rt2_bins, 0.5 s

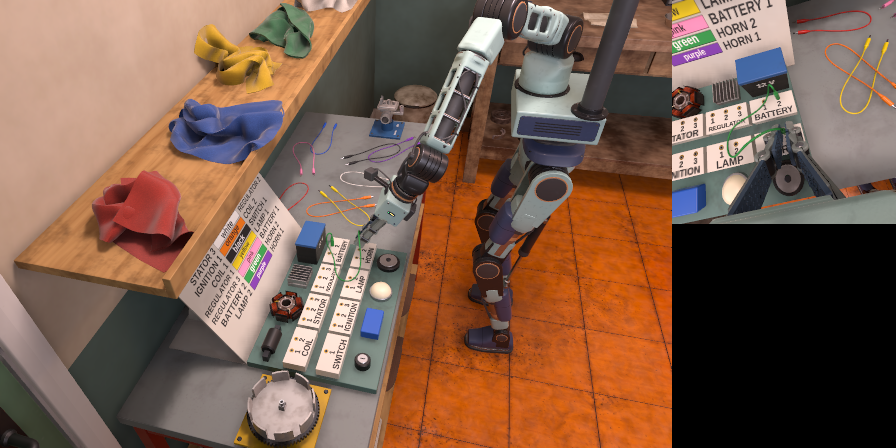R 435 539 881, 50 -1 -87, 0 -100 1, 8. Base. Camera 243 1424 1721, 21 -72 -66, -97 -25 -3

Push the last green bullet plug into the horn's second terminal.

0 130 128 125 128 128 128 255 128 128 128
